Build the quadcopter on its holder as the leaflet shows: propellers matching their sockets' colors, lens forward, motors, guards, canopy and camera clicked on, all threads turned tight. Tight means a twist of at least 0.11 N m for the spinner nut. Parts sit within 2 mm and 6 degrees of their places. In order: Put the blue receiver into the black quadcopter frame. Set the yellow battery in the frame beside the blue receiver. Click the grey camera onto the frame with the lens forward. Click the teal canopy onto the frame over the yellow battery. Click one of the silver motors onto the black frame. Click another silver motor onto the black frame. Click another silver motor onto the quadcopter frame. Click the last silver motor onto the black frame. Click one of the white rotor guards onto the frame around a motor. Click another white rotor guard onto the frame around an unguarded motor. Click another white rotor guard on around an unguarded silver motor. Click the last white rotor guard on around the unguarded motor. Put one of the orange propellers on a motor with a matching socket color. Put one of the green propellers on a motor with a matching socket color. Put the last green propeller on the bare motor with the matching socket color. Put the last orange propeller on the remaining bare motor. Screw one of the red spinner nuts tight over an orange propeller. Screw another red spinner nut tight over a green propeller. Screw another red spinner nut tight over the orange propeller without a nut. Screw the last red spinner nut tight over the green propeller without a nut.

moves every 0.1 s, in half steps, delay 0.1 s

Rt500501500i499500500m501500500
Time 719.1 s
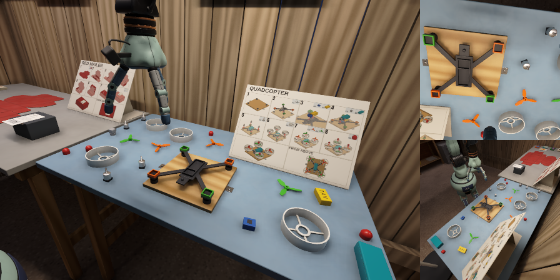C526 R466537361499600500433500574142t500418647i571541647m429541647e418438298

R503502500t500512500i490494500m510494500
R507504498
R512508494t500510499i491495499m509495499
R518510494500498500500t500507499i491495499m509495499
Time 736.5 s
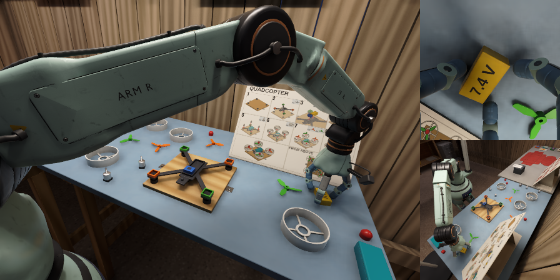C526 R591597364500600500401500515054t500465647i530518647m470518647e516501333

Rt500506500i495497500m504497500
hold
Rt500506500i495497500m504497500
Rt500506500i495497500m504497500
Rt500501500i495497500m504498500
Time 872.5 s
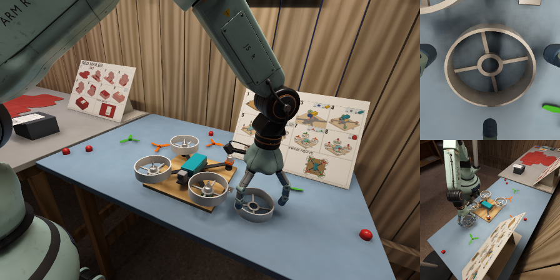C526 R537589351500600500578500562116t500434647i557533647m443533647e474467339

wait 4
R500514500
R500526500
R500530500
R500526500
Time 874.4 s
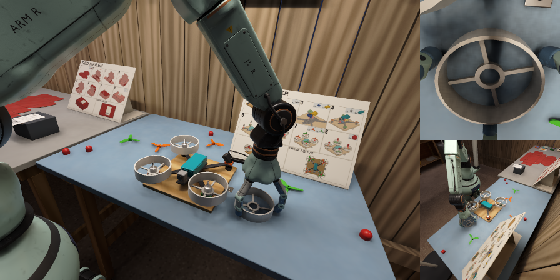C526 R537596351500600500578500562104t500440647i552530647m448530647e477471340

Rt500498500i499500500m500499500
Rt500506500i491495500m508495500
Rt500515500i482490499m517490499
Rt500519499i476487497m524487497
R500492500
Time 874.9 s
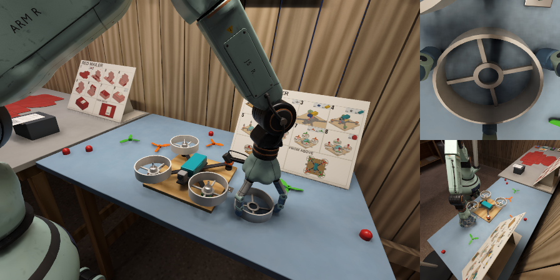C526 R537596352500600500578500562100t500440647i549528646m451528647e477471340

R500480500i478487498m522488498
R499464502500502500500
R495446509500504500500
R492434527500508500500
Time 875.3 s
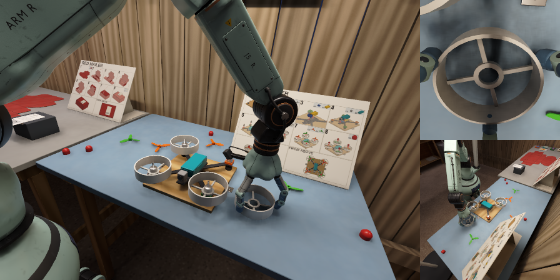C526 R537592352500600500579500562099t500441647i549528646m451528647e475469340

R484430549502512501500
R477438568502514501500
R471450582499514502500
R472464587499514502500
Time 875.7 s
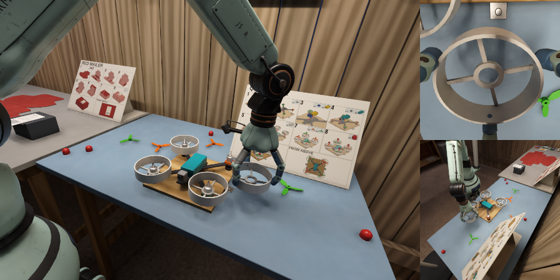C526 R534577362500600501584499555099t500441647i549528647m451528647e467462341

R471474592500514500500
R472482587502514501500
R474490579502512501500
R479498565502508501500
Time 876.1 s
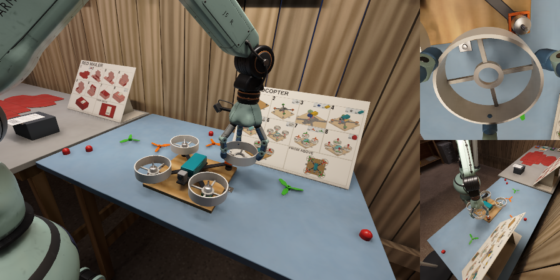C526 R528571381500600500589500546099t500441647i549528647m451528647e462461348

R484506549501506498500
R491510531501506498500
R495510516
R498510506
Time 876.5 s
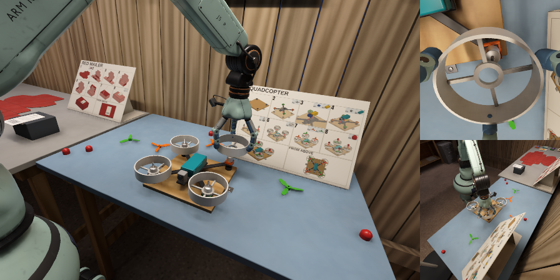C526 R524572392500600500592500540099t500440647i549528647m451528647e461463352

R499506502502500501500
R500502500
hold
hold
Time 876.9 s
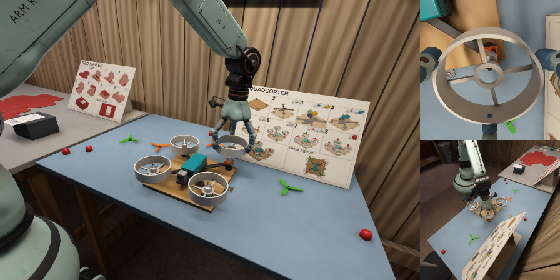C526 R524573393500600500592500540099t500440647i549528647m451528647e461464353

R499514502
R499528504498502499500
R499526504
R499518502
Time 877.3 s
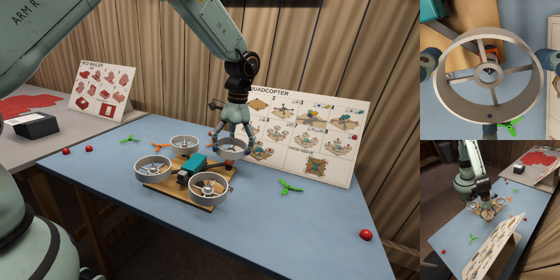C526 R524576393500600500592500539099t500440647i549528647m451528647e462465354

R498514499
R500510500
R500508500
R500508500
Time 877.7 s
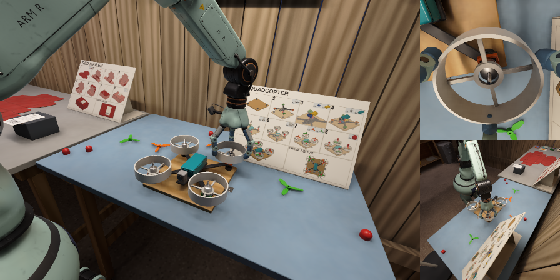C526 R523580393500600500592500539099t500440647i549528647m451528647e463467355

hold
hold
hold
R500508500
R500514500
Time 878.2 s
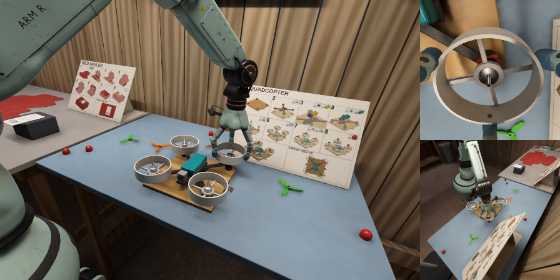C526 R523581393500600500592500539099t500441647i549528647m451528647e463467355

R500518500
R500514500
R500512500
R500510500
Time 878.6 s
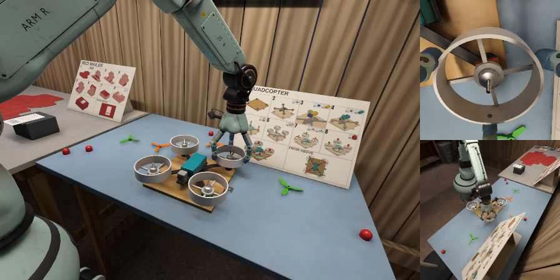C526 R523584393500600500592500539099t500441647i549528647m451528647e464469356

R500510500
R500514500
R500518500
R500520500
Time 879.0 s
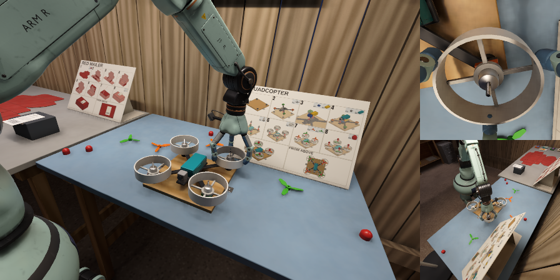C526 R524585393500600500592500539099t500441647i549528646m451528646e465469356

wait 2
R499516502
R499512502
R500506500
R500500500
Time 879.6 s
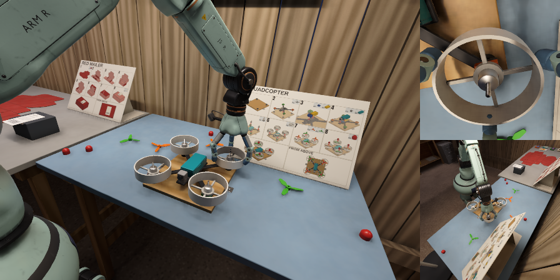C526 R524585393500600500592500539099t500440646i549528646m451528646e465469356

R499494502
R499490502
hold
R500494500
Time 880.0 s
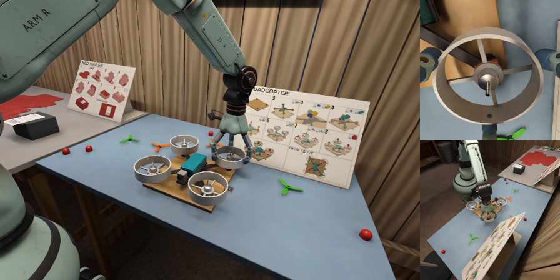C526 R524584393500600500592500539099t500440646i549528647m451528647e464469356

R500496500
hold
hold
R500500500t500509500i489494500m511494500
R500504500t500500501i500500501m500500501
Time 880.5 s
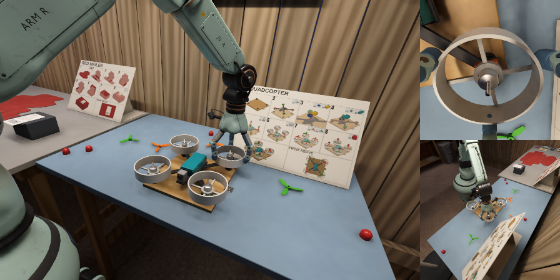C526 R524584393501600500592499539099t500440646i549528647m451528647e464468356

Rt500498500i502501500m498501500
R500498500t500496500i503502500m497502500
R500488500t500492499i508504499m493504499
R500480500t500494500m493504500
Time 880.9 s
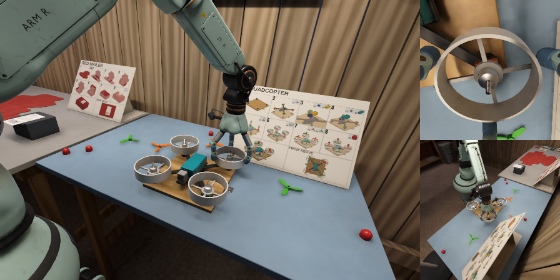C526 R524584393500600500592500539106t500437647i551530647m448530647e464469356

R500474500t500498500i504502500m496503500
R498474499t500501500i501501500
R498480499t500502500
R500488500
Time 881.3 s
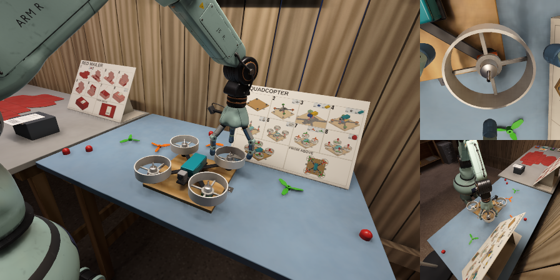C526 R523578393500600500592500539117t500433646i557533647m443533647e463466355

hold
hold
hold
R500494500t500512500i490494500m510494500
R499488502500502500500
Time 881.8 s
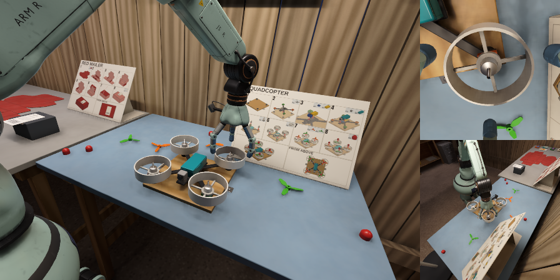C526 R523577393500600500592500539115t500434647i557533647m443533647e462466354

R498484506i490494500m510494500
R497482513500504500500t500504500i490494500m510494500
R495484522500508500500t500503500i489494500m510494500
R492488532500512500500t500505500i490494500m510494500
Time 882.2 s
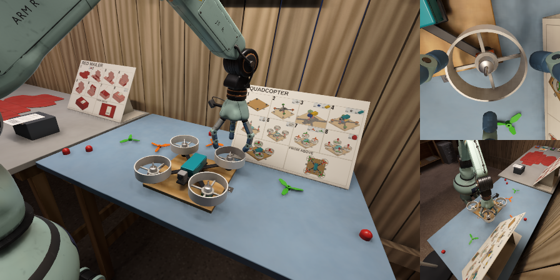C526 R523574395500600500593500537087t500446647i543525647m456525647e461465354

R489496540500514500500t500507500i490494500m510494500
R490504545500516500500t500511500i490494500m511494500
R489510550500518500500t500512500i490494500m511494500
R487514551500518500500t500512500i489494500m511494500
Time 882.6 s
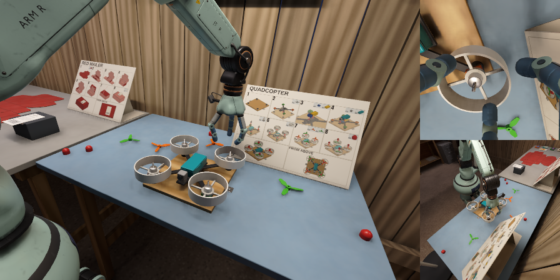C526 R521573405500600499597500526061t500456647i531518647m469518647e460467358

R486516553502518501500t500512500i489494500m511494500
R486520553503520500500t500512500i495497500m505497500
R487522551501520498500t500512500i496498500m504497500
R487522551500520500500t500503499i494496498m507496498
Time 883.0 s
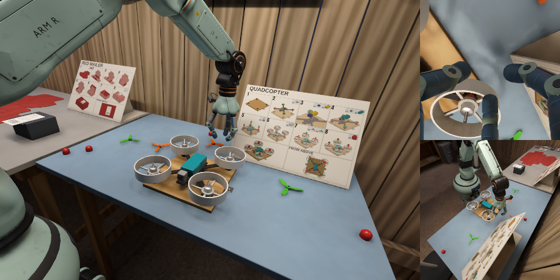C526 R518577416500600499599500511035t500472647i521512647m479512647e461472364

R487522551502520501500t500504500i498499500m502499500
R487522551503520500500t500505498i494497497m506497497
R486524550501518498500t500511496i489493494m512493494
R487526548500518500500t500501501i502501501m498501501
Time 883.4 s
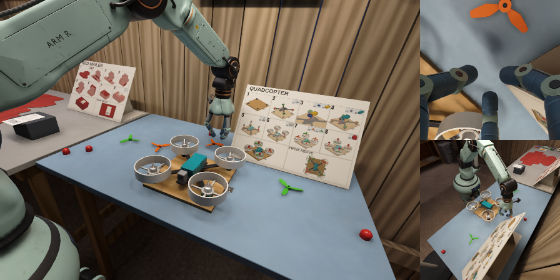C526 R515582427500600500600500496022t500479645i516509645m485509645e461479370

R490524545502518501500
R491522541503516500500
R491522534501514498500
R494522531500514500500
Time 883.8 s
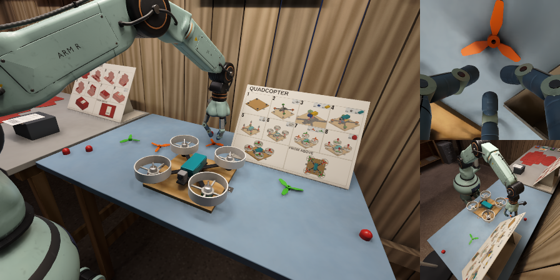C526 R513587437500600500599500483026t500478647i518510646m482510647e462487376

R493520528500512500500
R495518522500510500500
R496516515502508501500
R497514510503506500500
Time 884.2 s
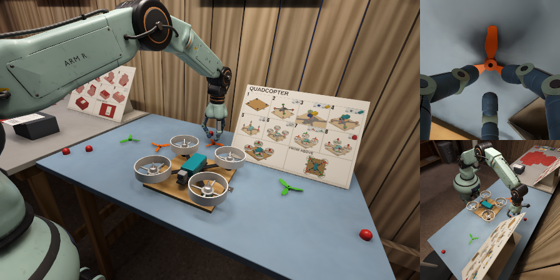C526 R512592442500600499597500474027t500478647i519511647m481511647e462494380

R498510506501504498500
R499506502
R502504501
R502504501500502500500
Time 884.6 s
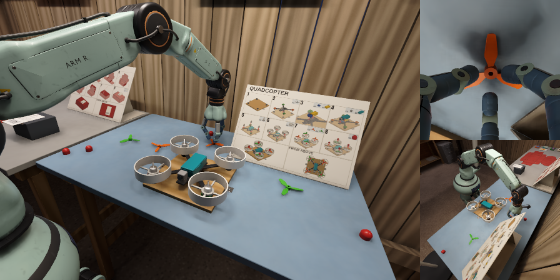C526 R511594443500600500596500472027t500478647i519511647m481511647e462496380

R500502500
hold
hold
R500508500
R500518500
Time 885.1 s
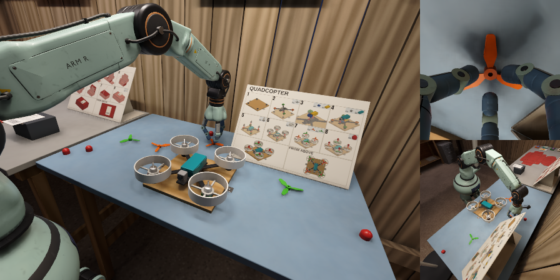C526 R511594443500600500596500471027t500478647i519511647m481511647e462496381

R500522500
R500520500
R500510500
R500504500
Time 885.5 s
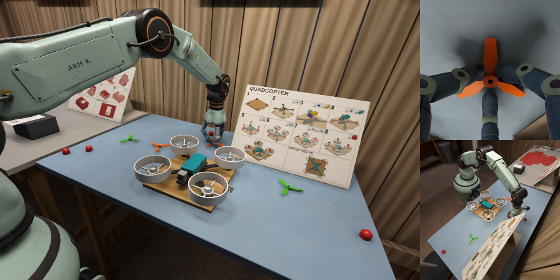C526 R511598443500600500596500471027t500478647i519511647m481511647e463498381

hold
hold
Rt500506500i496498500m505497500
hold
R500500500500502500500t500506500i495497500m505497500
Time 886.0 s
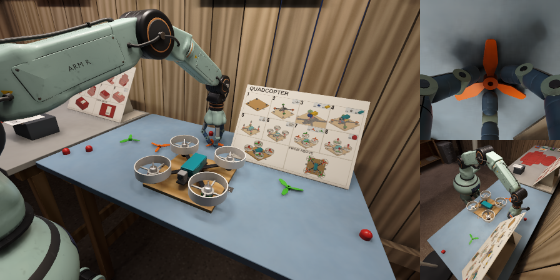C526 R511599443500600500596500471023t500481647i517510647m483510647e463498381

Rt500506500i495497500m505497500
Rt500506500i495497500m505497500
Rt500506500i495497500m505497500
Rt500503498i496498498m505497497
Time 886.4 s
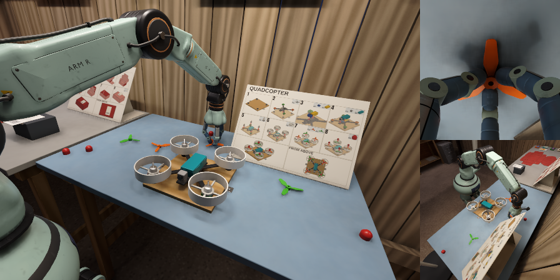C526 R511598443500600500595500470013t500487648i513508648m487507648e463498381

Rt500506496i492495495m509495494
Rt500509494i488493492m513493492
Rm512493493
R500498500i489494494
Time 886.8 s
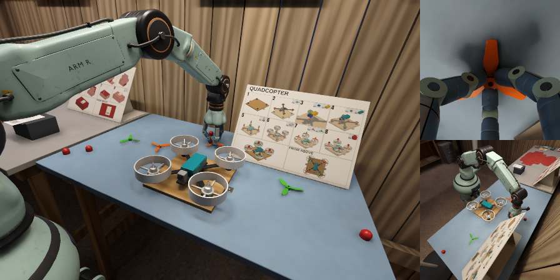C526 R511599443500600500595500470010t500488647i512507646m488507647e463498381

R500484500
R500466497
R499444492
R499430482500504500500
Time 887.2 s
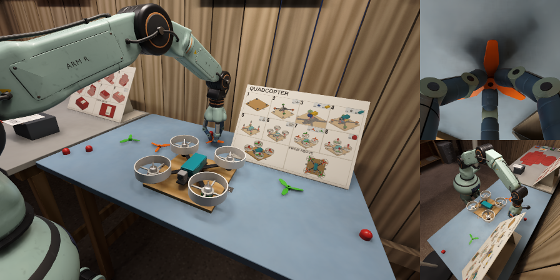C526 R511594443500600500595500470010t500488646i512507646m488507647e462496381

R501426460500506500500
R501436434499506502500
R502454410499506502500
R508474397500506500500
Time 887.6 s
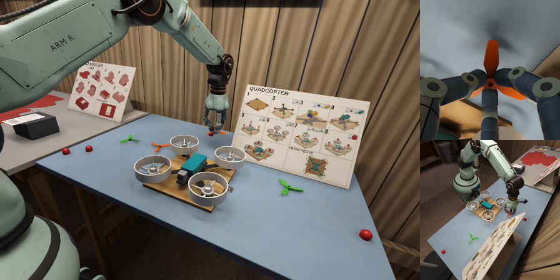C526 R511579432500600500594500466010t500488646i512507646m488507647e460482373

R516484393500506500500
R526486396499506502500
R534488402497508500500
R537490415497506500500
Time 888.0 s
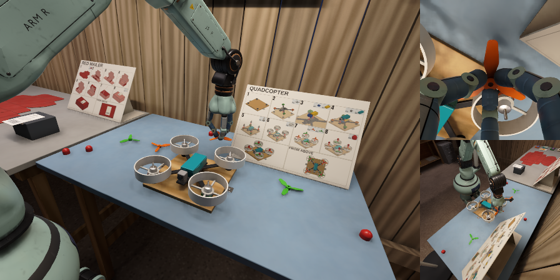C526 R516575409500600501592500462010t500488646i512507646m488507647e458468361

R533494432497504500500
R527498450499504502500
R518502468
R512504479498502499500
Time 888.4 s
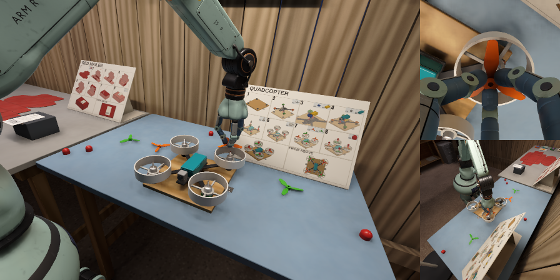C526 R522574395499600501591501459010t500488646i512507646m488507647e460464354

R505506491
R502504497
hold
hold
